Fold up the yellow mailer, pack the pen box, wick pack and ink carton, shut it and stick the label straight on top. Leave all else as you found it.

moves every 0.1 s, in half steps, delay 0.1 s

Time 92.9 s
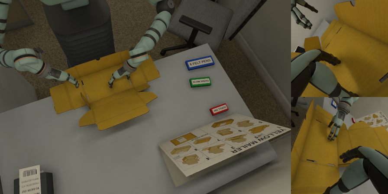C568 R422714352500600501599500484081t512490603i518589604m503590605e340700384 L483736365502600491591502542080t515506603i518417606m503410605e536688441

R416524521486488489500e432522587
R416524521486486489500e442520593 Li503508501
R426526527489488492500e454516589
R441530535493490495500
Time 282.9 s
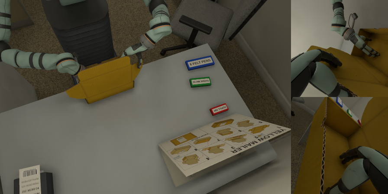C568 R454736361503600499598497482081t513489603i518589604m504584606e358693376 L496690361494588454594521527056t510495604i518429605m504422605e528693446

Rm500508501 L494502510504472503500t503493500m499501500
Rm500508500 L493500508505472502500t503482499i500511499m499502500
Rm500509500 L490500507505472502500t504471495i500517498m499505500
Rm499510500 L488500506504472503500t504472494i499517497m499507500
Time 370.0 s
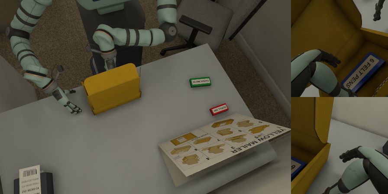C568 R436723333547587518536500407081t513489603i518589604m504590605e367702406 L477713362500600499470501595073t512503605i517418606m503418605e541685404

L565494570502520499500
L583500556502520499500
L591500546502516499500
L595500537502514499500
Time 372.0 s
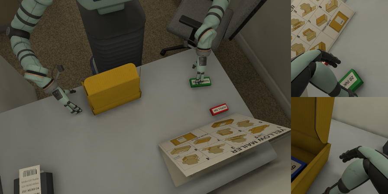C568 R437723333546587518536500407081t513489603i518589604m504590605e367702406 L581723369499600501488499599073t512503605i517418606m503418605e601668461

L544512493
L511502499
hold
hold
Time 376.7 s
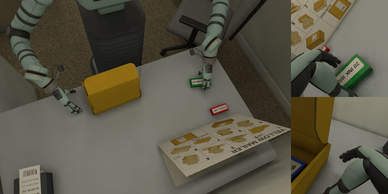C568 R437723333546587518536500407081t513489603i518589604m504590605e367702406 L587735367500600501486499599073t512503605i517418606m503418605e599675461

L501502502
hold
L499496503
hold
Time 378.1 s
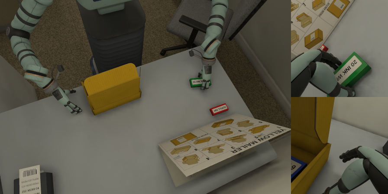C568 R437723333546587518536500407081t513489603i518589604m504590606e367702406 L587736368500600501486499599055t512494605i517424606m503428605e599675461

Lt500496500i500503500m500505500
Lt500496500m500505500
Lt500496500i500503500m500505500
Lt500496500m500506500
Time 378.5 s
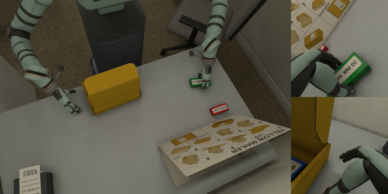C568 R437723333546587518536500407081t513489603i518589604m504590605e367702406 L587736368500600501486499599046t512490605i517427606m503434606e599675461

Lt500501500i500503500m500500499
hold
Li501503500
Li501503500
Li500504500
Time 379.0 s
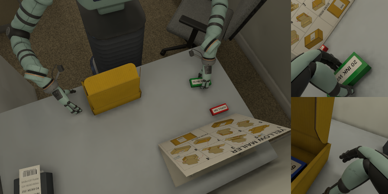C568 R437723333546587518536500407081t513489603i518589604m504590605e367702406 L587736368500600501486499599045t513491605i518431606m503434605e599675461

Li500505500
Li500506500
Li500506500
Lt500497499i500502499
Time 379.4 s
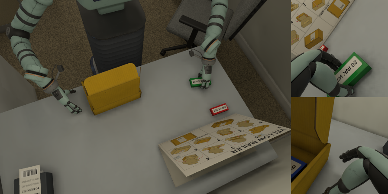C568 R437723333546587518536500407081t513489603i518589604m504590605e367702406 L587736368500600501486499599043t512491605i518436606m503434605e599675461

Lt501491499i500503499m500502500
Lt501489499i500504499
Li499506499m500503500
Li499507499
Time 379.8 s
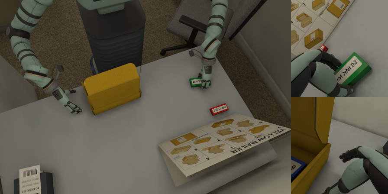C568 R437723333546587518536500407081t513489603i518589604m504590605e367702406 L587736368500600501486499599041t513489604i518436605m503435605e599675461

hold
Li500507499
hold
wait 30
L499486503t500492499m501503499
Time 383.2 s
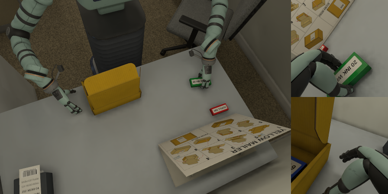C568 R437723333546587518536500407081t513489603i518589604m504590605e367702406 L587736368500600501486499599041t513489604i518436605m503435605e599675461

L498470501
L490448503
L476432506
L446444510
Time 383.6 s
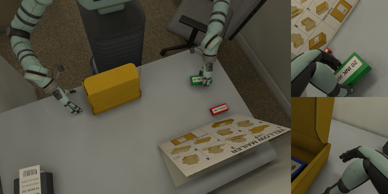C568 R437723333546587518536500407081t513489603i518589604m504590605e367702406 L584726368500600500486500599040t512490604i518437605m504436605e601670462

L419466513500502500500
L406478514500504500500
L402480514500504500500
L402480514500504500500
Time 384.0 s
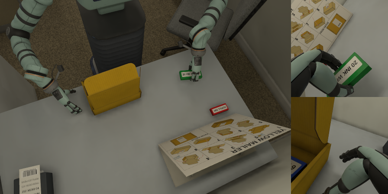C568 R437723333546587518536500407081t513489603i518589604m504590605e367702406 L565721370500600500487500599040t512490604i518437605m504436605e600672458

L403480516500504500500
L405478520498504501500
L405478522501504502500
L405478522501504502500
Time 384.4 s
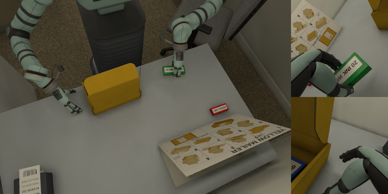C568 R437723333546587518536500407081t513489603i518589604m504590605e367702406 L544716374500600500490500600040t512490604i518437605m504436605e596677448

L406478523
L406478523500502500500
L405478522500504500500
L406482510501500502500
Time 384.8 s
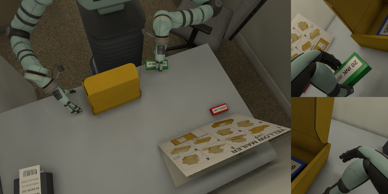C568 R437723333546587518536500407081t513489603i518589604m504590605e367702406 L523712378500600499492501600040t512490604i518437605m504436605e587682434

L404488497501496502500
L402492492500494500500
L402494489500492500500
L407494480501488502500
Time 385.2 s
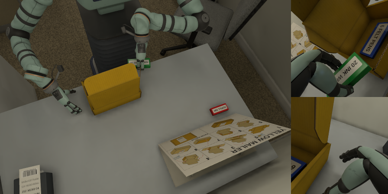C568 R437723332546587518536500407081t513489603i518589604m504590605e367702406 L501711376500600500488500599040t512490604i518437605m504436605e569685416

L410494470501486502500t501491499m499503499
L412494464500484500500
L417496457498482501500e409468450
L434498442498482501500e425458460
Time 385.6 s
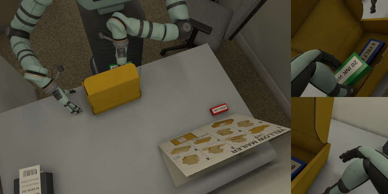C568 R437723332546587518536500407081t513489603i518589604m504590605e367702406 L481711367501600501476500597040t513490604i518437605m503436604e548680403

L455502431499480503500e437470474
L475516434499482503500
L488534446498486501500
L498556470
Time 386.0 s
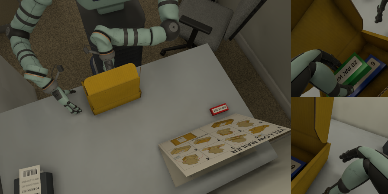C568 R437723332546587518536500407081t513489603i518589604m504590606e367702406 L474715353501600501463499593040t513490604i518437605m503436604e536677399

L504572491
L504560500
L504538503
L504528503499500503500
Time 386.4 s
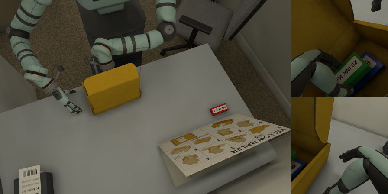C568 R437723333546587518536500407081t513489603i518589604m504590605e367702406 L474728351501600500463500593040t513490604i518437605m503436604e535682401

L503520501
L503510501
hold
hold
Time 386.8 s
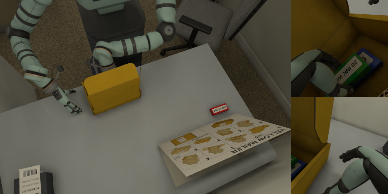C568 R437723332547587518536500407081t513489603i518589604m504590605e367702406 L474731351500600500463500593040t513490604i518437605m503436604e535684402

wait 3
L504496503
L505496504
hold
hold
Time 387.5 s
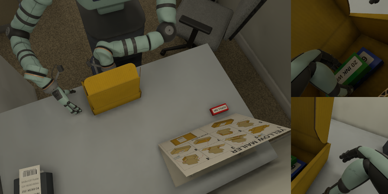C568 R437723332547587518536500407081t513489603i518589604m504590606e367702406 L475731352500600500463500593040t513490604i518437605m503436604e536684402

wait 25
Lt500491500m501502500
hold
hold
hold
hold
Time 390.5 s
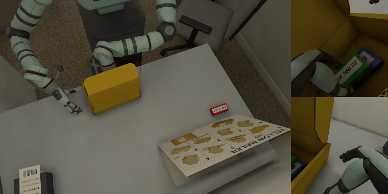C568 R437723332547587518536500407081t513489603i518589604m504590605e367702406 L475731352500600500463500593041t512490605i518436605m504436605e536684402

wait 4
Lt500493499i500504499
Lt500498500i500501500m500501500
Lt500501500i500499500m500499500
Lt500501500i500499500m500498500
Lt500502500i500498500m500498500
Lt500502500i500498500m500497500
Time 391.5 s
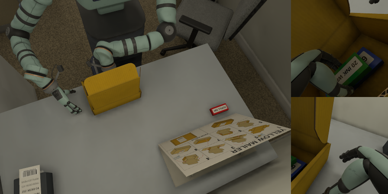C568 R437723332547587518536500407081t513489603i518589604m504590605e367702406 L475731352500600500463500593044t512491605i518435605m504434605e536684402

Lt500505500i500493500m500494500
Lt500506500i500490500m500492500
Lt501504500i500492500m500493500
hold
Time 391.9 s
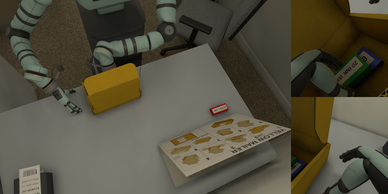C568 R437723333547587518536500407081t513489603i518589604m504590605e367702406 L475731352500600500463500593058t512497605i518425605m504426605e536684402

hold
hold
L501494502
L501480502
L499460503
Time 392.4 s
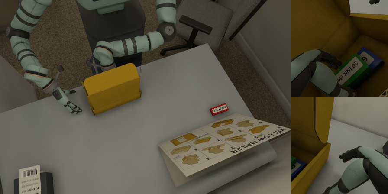C568 R437723332547587518536500407081t513489603i518589604m504590605e367702406 L475730351500600500463500593060t513497605i518424605m504425605e536683402

L499434503e502474486
L502418508e504466482
L506430533499506498500
L512454559499512498500
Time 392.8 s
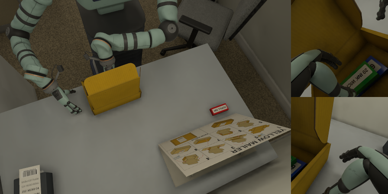C568 R437723332547587518536500407081t513489603i518589604m504590605e367702406 L475715354500600500464500593060t513497605i518424605m504424605e538678400

L527474574500516500500
L542488577500518500500
L562496567502520499500
L578500556502520499500
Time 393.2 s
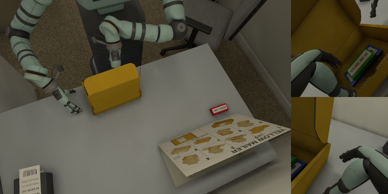C568 R437723333547587518536500407081t513489603i518589604m504590606e367702406 L483712369500600499478501597060t513497605i518424605m504424605e552680404

L589502546502516499500
L593502537502514499500
L597502527502512499500
L598502515502510499500
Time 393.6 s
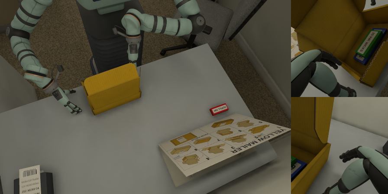C568 R437723333547587518536500407081t513489603i518589604m504590605e367702406 L503712377500600499489501599060t513497605i518424605m504424605e573681417

L596504503
L594504490
L590506474500496500500
L587506460500492500500
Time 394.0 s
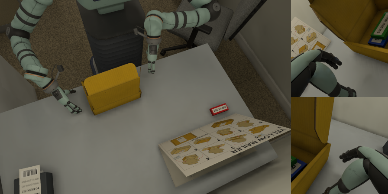C568 R437723333547587518536500407081t513489603i518589604m504590605e367702406 L524714375499600500490500600060t513497605i518424605m504424605e589677432

L586504453499490498500
L585504452499490498500
L586504453500490500500
L586504453500490500500
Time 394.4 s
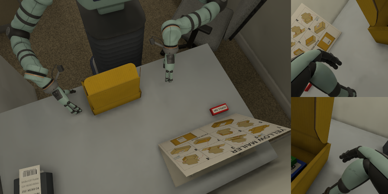C568 R437723333547587518536500407081t513489603i518589604m504590605e367702406 L543716365500600500483499599060t513497605i518424605m504424605e594672439

L584504454499490498500
L584506454499490498500
L584504453498490501500
L582504453498490501500
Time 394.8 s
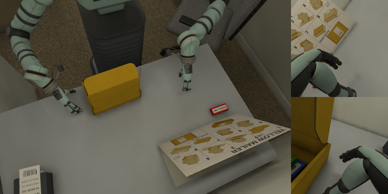C568 R437723333546587518536500407081t513489603i518589604m504590605e367702406 L562717354499600501476499597060t513497605i518424605m504424605e595670441

L584504453499490498500
L584504453499490498500
L583506455499490498500
L584506454497490499500
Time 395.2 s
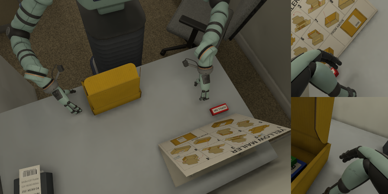C568 R437723333546587518536500407081t513489603i518589604m504590605e367702406 L581719343500600501469499595060t513497605i518424605m504424605e594670437

L583510455
L581516456499496498500
L582520458
L575520462
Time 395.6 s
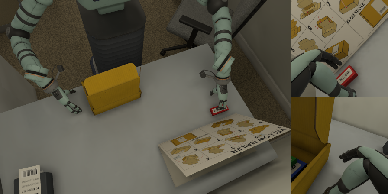C568 R437723333546587518536500407081t513489603i518589604m504590605e367702406 L601723334500600500465500594060t513497605i518424605m504424605e589670429

L544512477
L512502494
hold
L497496504500500500500
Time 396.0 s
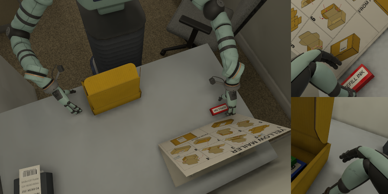C568 R437723333546587518536500407081t513489603i518589604m504590606e367702406 L607724330500600500465500594060t513497605i518424605m504424605e586670425

hold
L498498501
hold
hold
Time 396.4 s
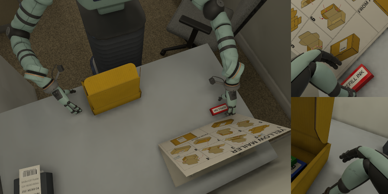C568 R437723332546587518536500407081t513489603i518589604m504590605e367702406 L607725330500600500465500594060t513497605i518424605m504424605e586670424

hold
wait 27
L502518504
L503540505
L502538504
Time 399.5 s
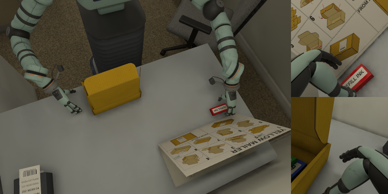C568 R437723333546587518536500407081t513489603i518589604m504590605e367702406 L607728331500600500465500594060t513497605i518424605m504424605e585672424

L499528503
L499522503
L499518503
L499510503
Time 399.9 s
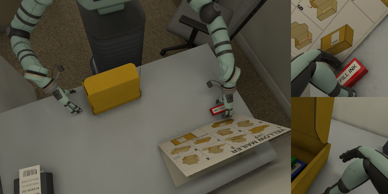C568 R437723333546587518536500407081t513489603i518589604m504590605e367702406 L607735331500600500465500594060t513497605i518424605m504424605e582675423

hold
hold
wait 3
L496496502
hold
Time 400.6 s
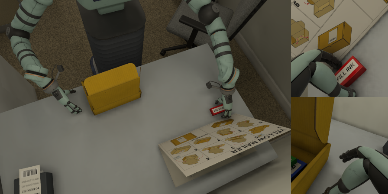C568 R437723333546587518536500407081t513489603i518589604m504590606e367702406 L607736331500600500465500594060t513497605i518424605m504424605e582675422

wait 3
Lt500499500i500501500m500502500
Lt500496500i500505500m500505500
hold
Lt500496500i500505500m500505500
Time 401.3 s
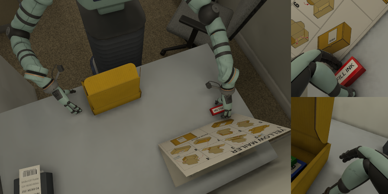C568 R437723333546587518536500407081t513489603i518589604m504590605e367702406 L607736331500600500465500594053t513494605i518428605m504428605e582675422

Lt500496500i500505500m500505500
Lt500496500i500505500m500505500
Lt500496500i500505500m500505500
Lt500496500i500505500m500505500
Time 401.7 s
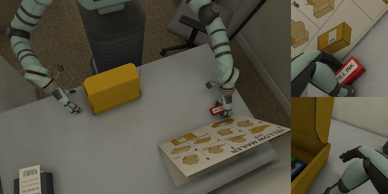C568 R437723333546587518536500407081t513489603i518589604m504590605e367702406 L607736331500600500465500594043t513490605i518434605m504434605e582675422

Lt500496500i500505500m500505500
Lt500496500i500505500m500505500
Lt500496500i500506500m500504500
Lt500496500i500506500m500505500
